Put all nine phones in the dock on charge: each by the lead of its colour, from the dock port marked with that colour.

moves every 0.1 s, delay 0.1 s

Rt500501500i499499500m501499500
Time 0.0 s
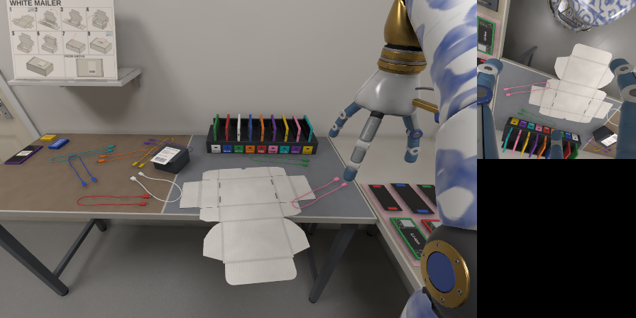C537 R561560331500600500401500516142t500418647i571541647m429541647e546539262

Rt500503500i494497501m506497501
Rt500522506i478487506m522487506
Rt500533507i478487505m522487505
Rt500533505i478487503m522487503
Rt500537499i478487501m522487501
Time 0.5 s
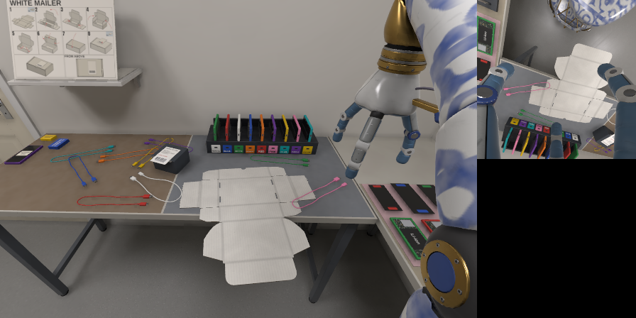C537 R561560331500600500401500516092t500449653i548528652m452528652e546539262

Rt500539492i478487499m522487499
Rt500539486i481489497m519489497
Rt500536480i487493496m513493496
Rt500531475i491495496m509495496
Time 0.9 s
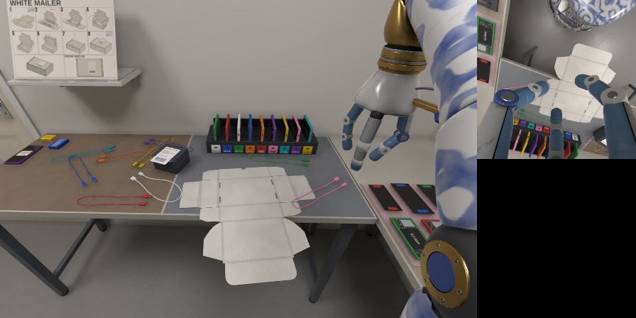C537 R561560331500600500401500516024t500497640i525514650m475514650e546539262

Rt500526474
Rt500520477i497498498m503498498
Rt500513483
Rt500506486
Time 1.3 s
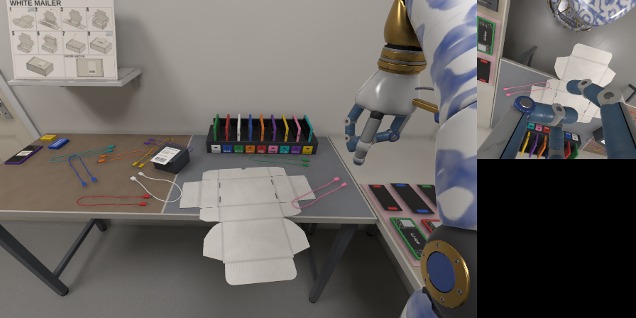C537 R561560331500600500401500516032t500526611i520511647m480511647e546539262

R500498500t500502492
R500492500t500500495e500492500
R500484500t500499496e500483499
R500477500e500478500
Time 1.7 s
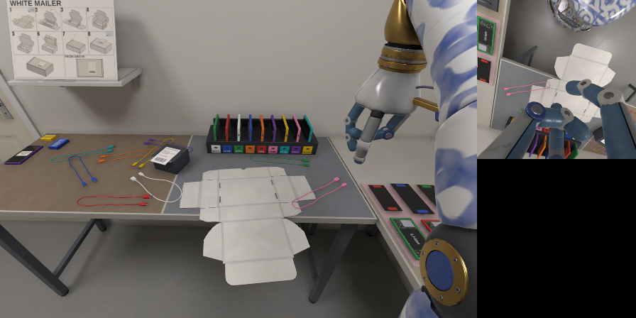C537 R561560331500600500401500516033t500528601i520511646m480511646e546539262

R500473500e500478503
R500475500e500479503
R500478500e500479501
R500479500e500479500
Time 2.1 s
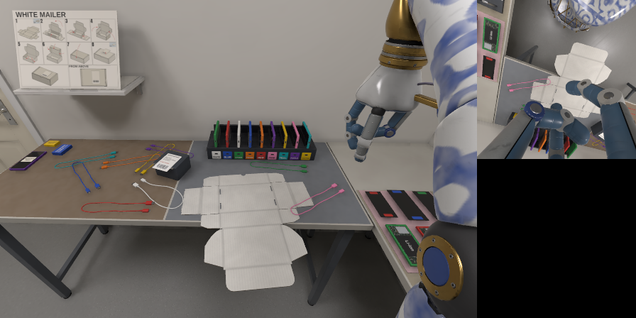C537 R561559331500600500401500516032t500527599i520511646m480511646e546538263

R501478500t500500501e500479500
R501479500e500479500
R500480500t500501502e500479499
R500483500e500478497
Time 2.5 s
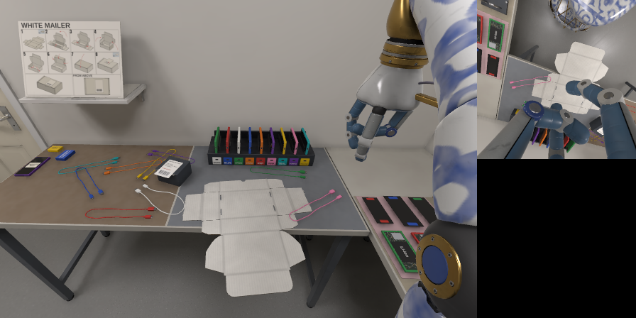C537 R561559331500600500401500516033t500528600i520511646m480511646e546538263

R500490500t500501502e500483495
hold
hold
hold
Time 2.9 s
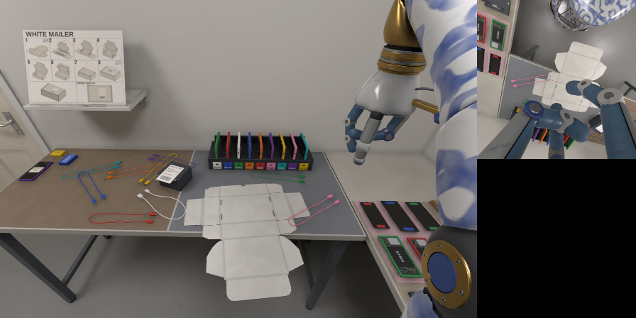C537 R561561331500600500401500516033t500529603i520511646m480511646e546539262

hold
hold
R508506498500500498500
R518513496499500496500
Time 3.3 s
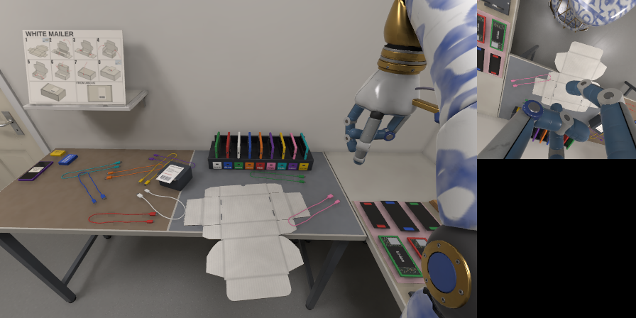C537 R563562330502600500401502516033t500529603i520511646m480511646e546538261

R530521493499500494500
R539527492499500492500
R542532490499500491500
R542535490498500490500
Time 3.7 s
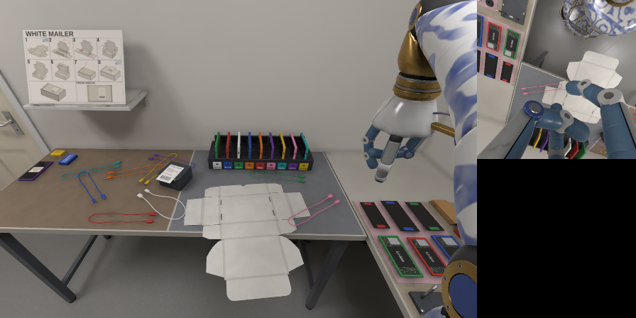C537 R579575327513599498402513516033t500529603i520511646m480511646e546538256

R542536491498500490500
R542536492499500490500
R542536491499500491500
R541536490499500491500
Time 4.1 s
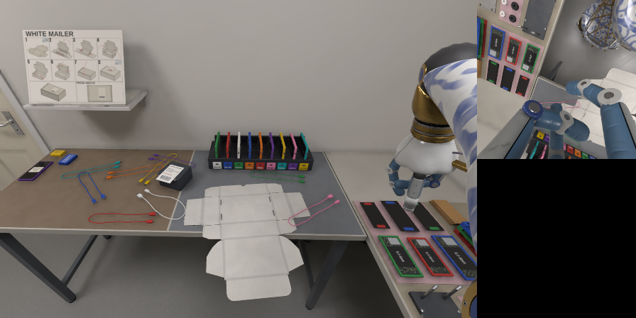C537 R595588323524597495404524515033t500529603i520511646m480511646e547538253

R541536491499500490500
R542536491499500490500
R542536491499500490500
R542536491499500490500
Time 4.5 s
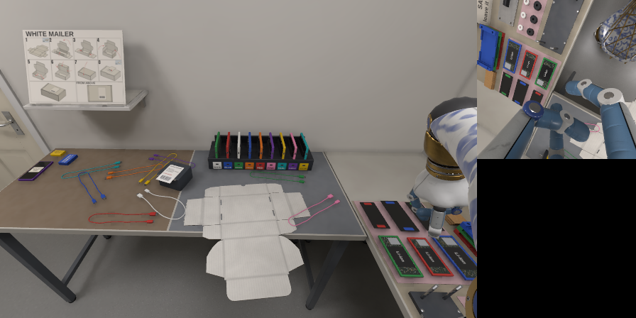C537 R613604319536593494408537515033t500529603i520511646m480511646e548538254

R541537491499500490500
R541536491499500491500
R541536491499500491500
R540536492499500491500
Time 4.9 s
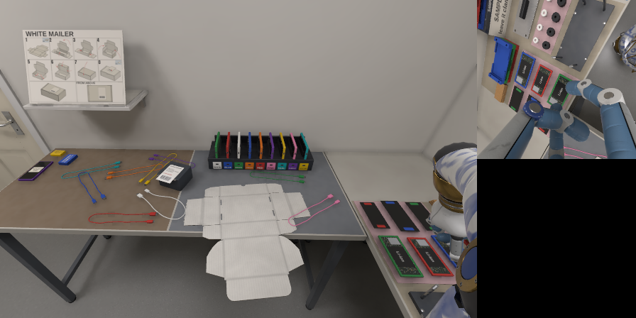C537 R633621315549587492414550514033t500529603i520511646m480511646e552539261

R536534493499500491500
R532531493499500492500
R528528494499500493500
R524526495499500494500
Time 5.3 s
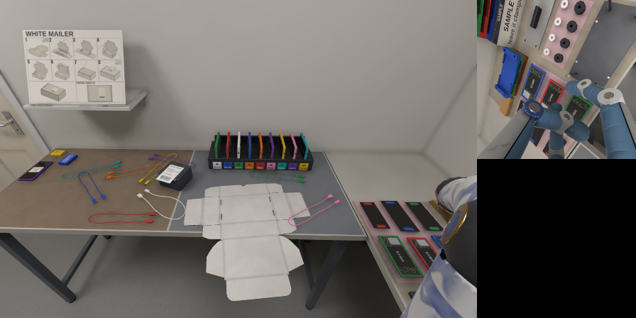C537 R646633312557582490419558513033t500529603i520511646m480511646e558542270

R519521497500500495500
R513514498
R506507498500500498500
hold
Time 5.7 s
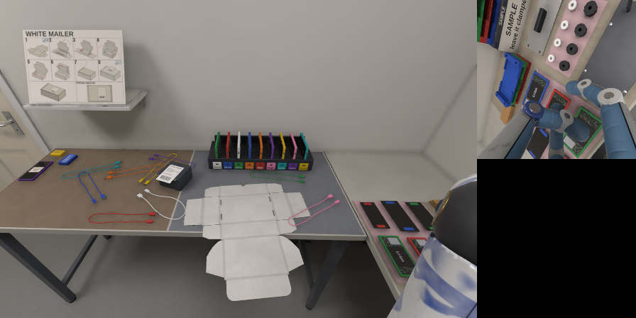C537 R651640311561579490422562513033t500529603i520511646m480511646e561544276

hold
hold
hold
B499505501
B498513502
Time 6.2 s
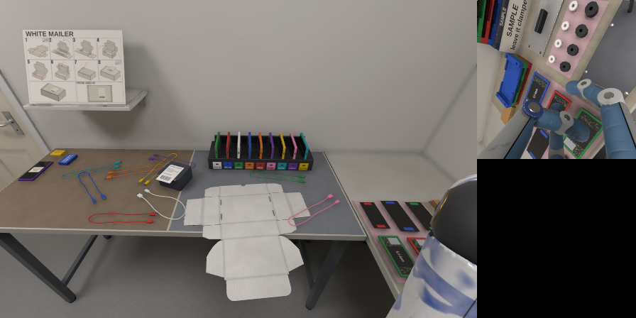C537 R651640311561579490422562513033t500529603i520511646m480511646e560544276

B496522503
R499499501 B494529504
B492536505
B492541505
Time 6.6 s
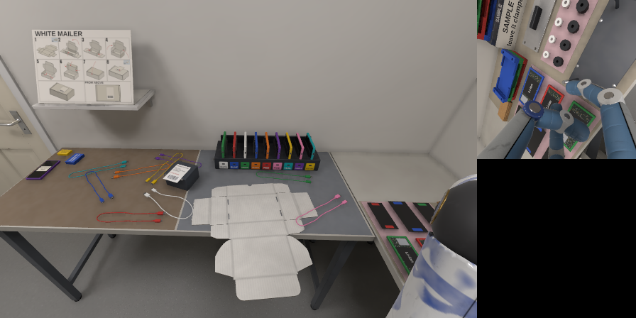C537 R652640311561579490422562513033t500529603i520511646m480511646e558544276

B491545506
B491546506
B491546506
B492544506
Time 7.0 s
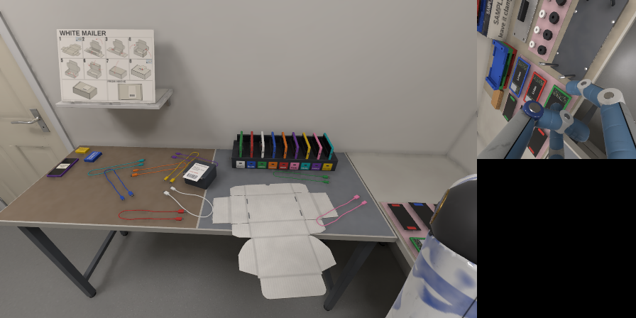C537 R652640311561579490422562513033t500529603i520511646m480511646e561544276

B492540506
B493533504
B495526503
B497517502
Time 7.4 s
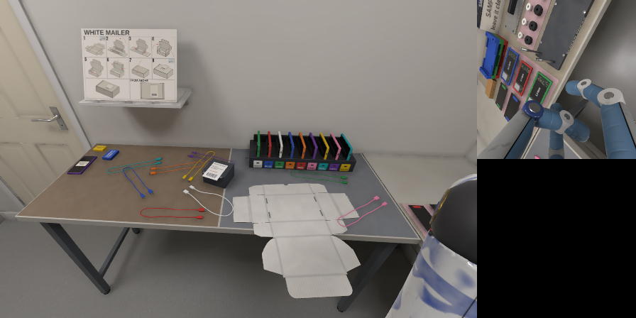C537 R652639311561579490423562513033t500529603i520511646m480511646e560544276

B498509502
B501507501
B505515502
B510528504
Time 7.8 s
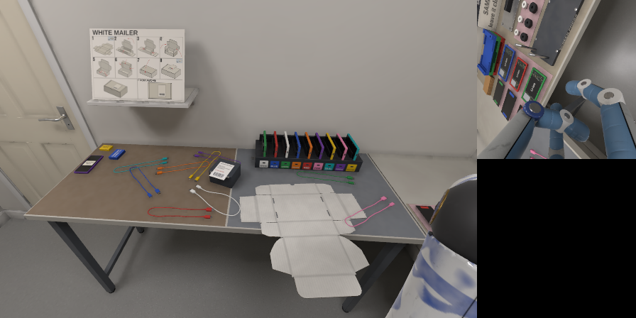C537 R651640311561579490422561513033t500529603i520511646m480511646e560544276

B513541506
B516550508
B518556509
B519558509
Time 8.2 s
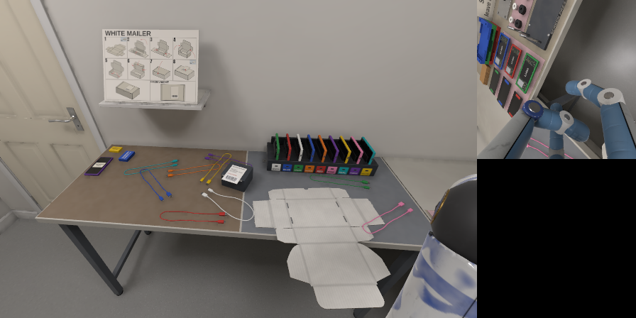C537 R652640311561579490422562513033t500529603i520511646m480511646e561544276

B518556508
B516551508
B513543507
B510531505
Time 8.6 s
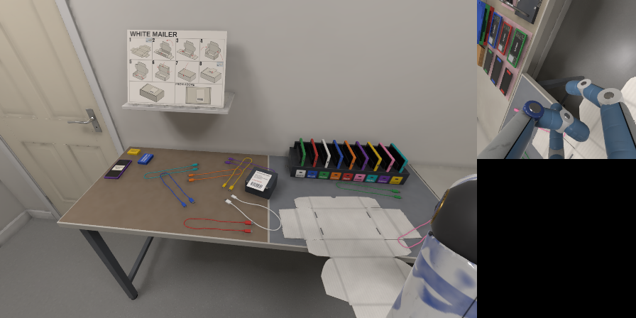C537 R652640311561579490423562513033t500529603i520511646m480511646e559544277

B506517502
B503506501
B506502501
B513505502
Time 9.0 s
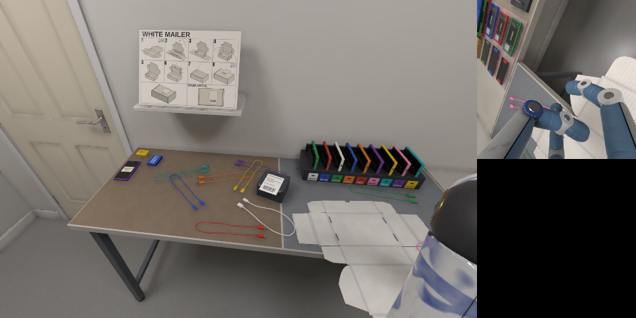C537 R652640311561579490422562513033t500529603i520511646m480511646e561544277

B521509502
B528512503
B533514504
B538516505
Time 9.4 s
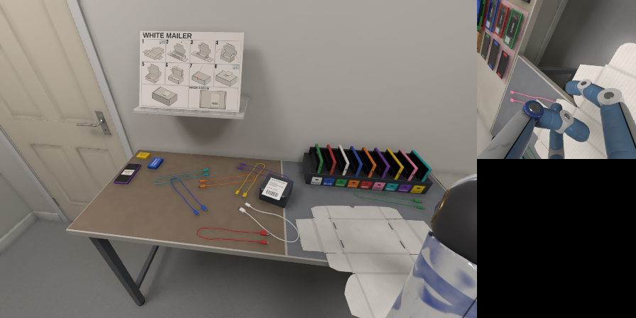C537 R652640311561579490422562513033t500529603i520511646m480511646e560544278

B541517506
B544518506
R500500500 B545518506
B544518505
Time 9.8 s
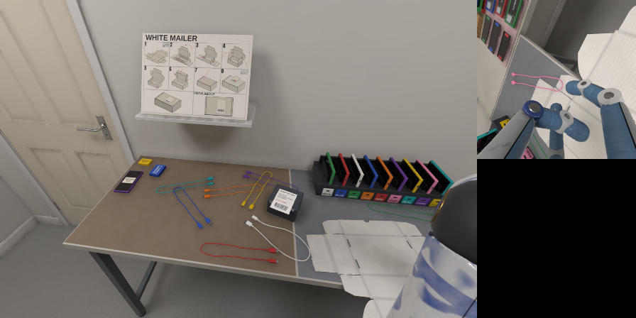C537 R652640311561579490422562513033t500529603i520511646m480511646e560544279

B542517505
B539516505
B535514505
B529512504
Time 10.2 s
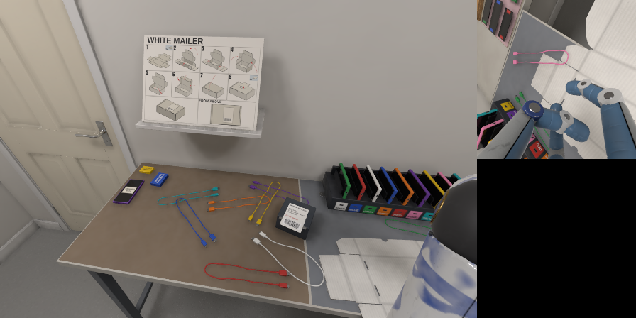C537 R652640311561579490422562513033t500529603i520511646m480511646e561544276

B523510503
B515507502
B508503501
hold
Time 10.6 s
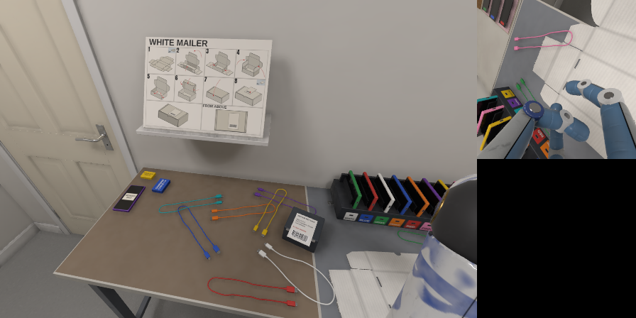C537 R652640311561579490422562513033t500529603i520511646m480511646e561544275

hold
hold
hold
hold
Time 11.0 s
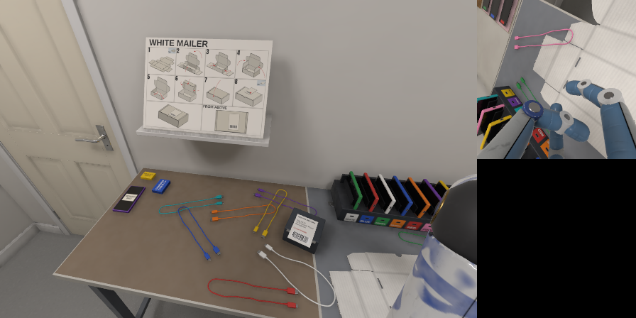C537 R652640311561579490422562513033t500529603i520511646m480511646e561544276

hold
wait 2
R503497496
R508491489
R515484480500500501500e505495482
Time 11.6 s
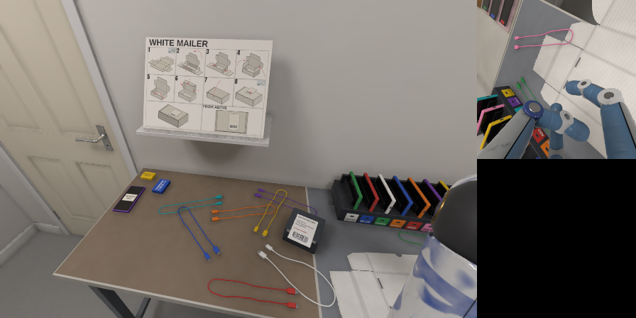C537 R652639310561579490422562513033t500529603i520511646m480511646e561543274

R520477473e506494475
R521473468e502494473
R517473470500500499500e498495477
R512478476500500498500e497496483
